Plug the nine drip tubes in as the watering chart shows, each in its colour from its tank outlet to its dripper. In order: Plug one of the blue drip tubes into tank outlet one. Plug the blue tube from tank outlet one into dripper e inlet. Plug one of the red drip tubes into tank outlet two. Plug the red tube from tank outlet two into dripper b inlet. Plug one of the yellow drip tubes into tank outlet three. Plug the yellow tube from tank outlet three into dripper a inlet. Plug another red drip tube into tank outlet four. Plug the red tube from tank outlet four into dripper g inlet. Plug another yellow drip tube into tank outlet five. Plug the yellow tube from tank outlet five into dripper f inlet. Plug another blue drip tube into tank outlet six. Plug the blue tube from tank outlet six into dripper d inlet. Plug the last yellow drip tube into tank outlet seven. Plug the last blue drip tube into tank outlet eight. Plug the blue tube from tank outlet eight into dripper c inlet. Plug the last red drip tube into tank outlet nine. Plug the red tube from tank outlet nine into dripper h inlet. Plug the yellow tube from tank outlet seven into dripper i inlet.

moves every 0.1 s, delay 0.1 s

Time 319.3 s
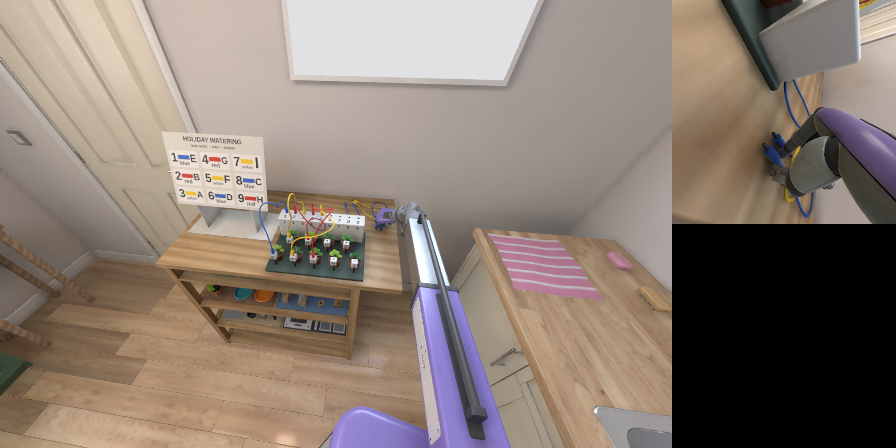C542 R556690454514585551404500527000t515539623i516563622m506536588r491531579l482532571e573642399 E518543

R502497465498496500500t500505499m500500499
R501497462497495501500t500503499i500501500
R500498461496495501500t500508497i500497500m500499498r500499498l501500499
R499499461495495501500t501509496i501494499m500498496r501499496l502499497
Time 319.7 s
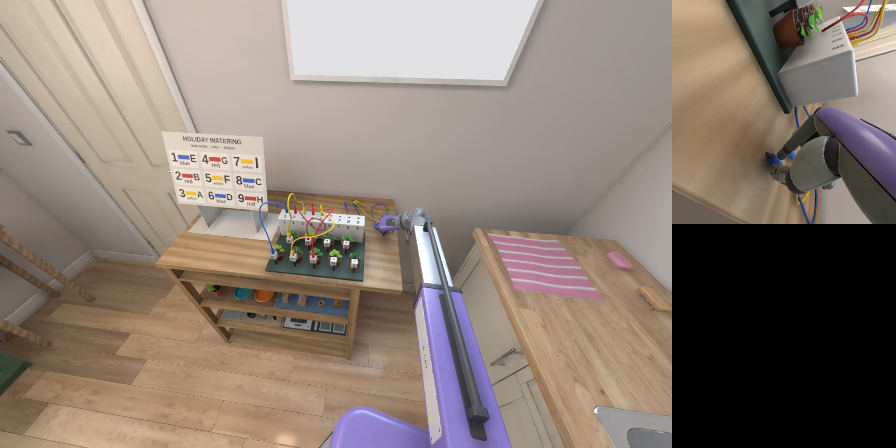C542 R556690440510587548402500521000t516541622i516561622m506537587r491531578l482532570e575641388 E518543

R499499461495495501500t500509496i501492498m500498496l502499496
R498498461495496501500t500510496i501492498m500498496r500499496l502499496
R498498463495496501500t499500501i500499500m500499501r499501502l500501503
R498498475t499500501i500498499
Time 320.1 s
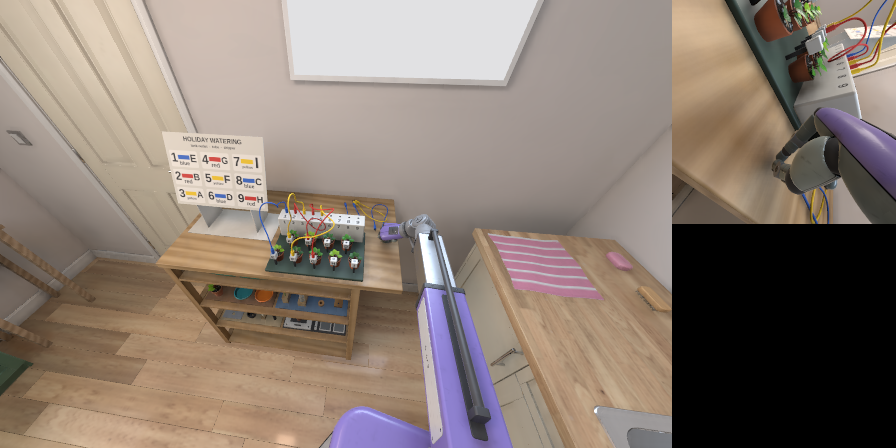C542 R555690425507590543401500515000t516543621i517556621m506537585r491530575l483531567e575639378 E518543

R500499489t499500500i500498500
R501499498499500500500t500507497i501493498m500499499r500500499l500501500
Rt501512495i502490497m500498496r500499496l501499497
R500499499t500505498i501497499l502499496
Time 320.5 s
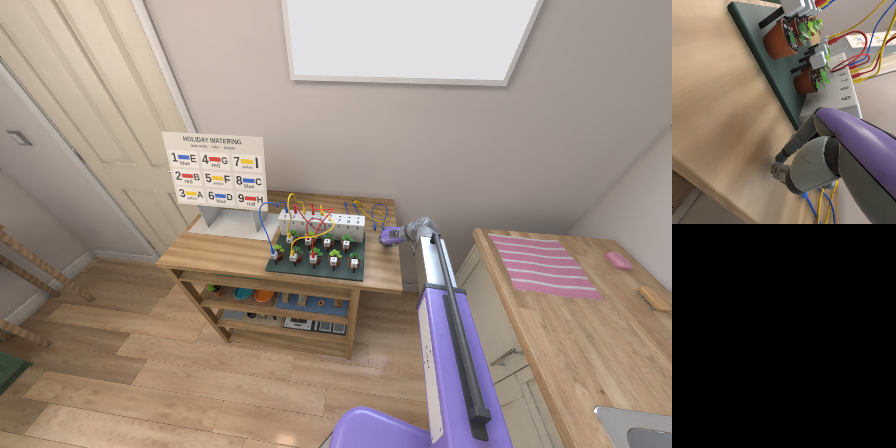C542 R555690422506591542401500514000t516541622i517553620m506537586r491532578l482532569e575639376 E518543

R501496501m500499497
R501487508501500500500t499500499i499503501m500499499r500500499l501501500
R502481518502500500500t499493500i498509502m500500502r500500502l500501502
R502483532504501501500t500489500i498512502
